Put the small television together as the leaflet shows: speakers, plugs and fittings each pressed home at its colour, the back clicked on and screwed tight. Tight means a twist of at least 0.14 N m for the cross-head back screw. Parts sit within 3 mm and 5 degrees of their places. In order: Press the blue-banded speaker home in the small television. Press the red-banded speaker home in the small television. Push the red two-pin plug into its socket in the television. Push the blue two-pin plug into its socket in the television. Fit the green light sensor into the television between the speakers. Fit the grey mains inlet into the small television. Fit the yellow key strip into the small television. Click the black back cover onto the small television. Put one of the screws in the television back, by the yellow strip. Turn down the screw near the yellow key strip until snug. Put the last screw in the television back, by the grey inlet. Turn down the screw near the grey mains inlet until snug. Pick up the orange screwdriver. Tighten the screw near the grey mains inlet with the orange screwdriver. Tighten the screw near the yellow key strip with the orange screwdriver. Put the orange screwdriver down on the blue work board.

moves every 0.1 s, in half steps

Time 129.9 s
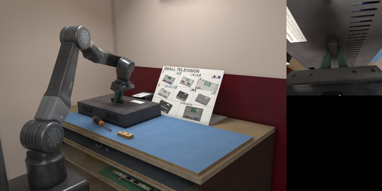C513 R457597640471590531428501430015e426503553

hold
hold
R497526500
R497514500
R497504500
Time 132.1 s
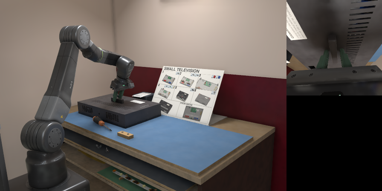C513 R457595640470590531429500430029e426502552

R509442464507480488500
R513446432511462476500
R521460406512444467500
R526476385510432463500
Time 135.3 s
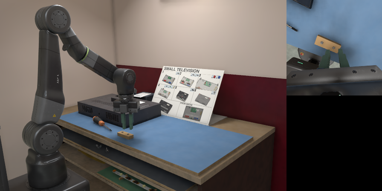C513 R477606545500600500596500473021e417486512

R498528503
R500530503
R499524502
R499514502
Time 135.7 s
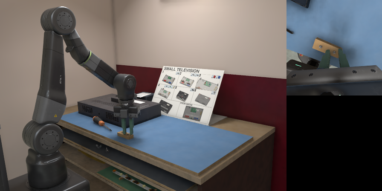C513 R477612546500600500596500473021e420487515

R498504499
hold
hold
R500500500501500498478
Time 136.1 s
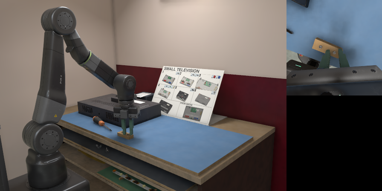C513 R477612546500600500596500473021e421487516

hold
hold
hold
hold
hold
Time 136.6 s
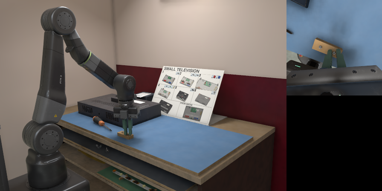C513 R477612546500600500596500473008e420487516

hold
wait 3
R498494499
R500488500
R502472504501496498500
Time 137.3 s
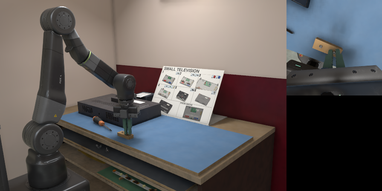C513 R477612546500600500596500473007e420487515

R505456514502486497500
R514440535505466494500
R526434559506444492500
R536438579503422492500
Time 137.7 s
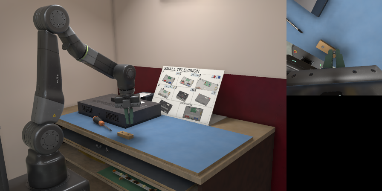C513 R479601552504600503600497491007e415485512

R540448593499408494500
R542460601496402495500
R542468601495402496500
R543474602497400498500
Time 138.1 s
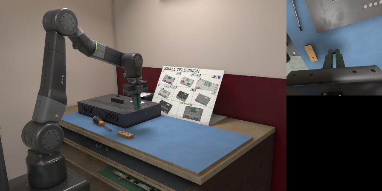C513 R489590575504600504577494564007e422489522

R543480602496400499500
R542486604496400499500
R543490602497400498500
R543496602497400498500
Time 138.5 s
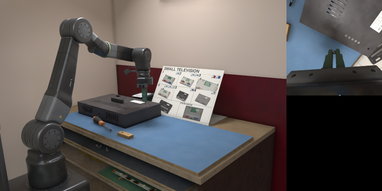C513 R499587598502600503512497599007e432497538

R543502602497402498500
R541512598498406499500
R535520586499416502500
R526524562499440502500
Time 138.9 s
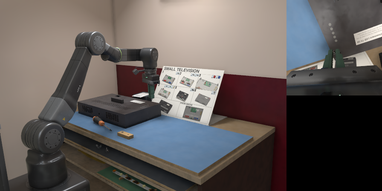C513 R508589619500600501446500584007e442511555

R516520535499464502500
R506510515500484500500
R500502503
hold
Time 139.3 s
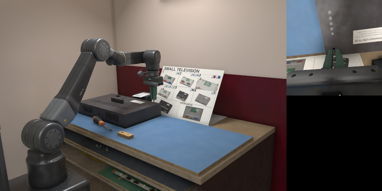C513 R510592624500600500433500574007e445517560

R500498497500500500500
hold
R500502497
R500504497
R500508497
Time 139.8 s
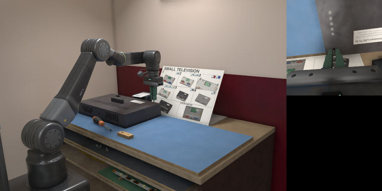C513 R510593624500600500433500574007e445517560

R498510496
R498510496
R498510499501500498500
R500510500
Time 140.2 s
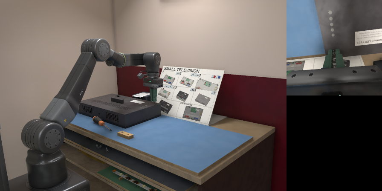C513 R510595624500600500433500574007e445517560

R498510499
R500510497
R500506497
R498502499
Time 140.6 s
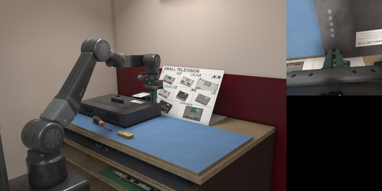C513 R510597624500600500433500574007e445517560

hold
hold
R500502497500548500500
R500502497500600500500
R500502497499620502500
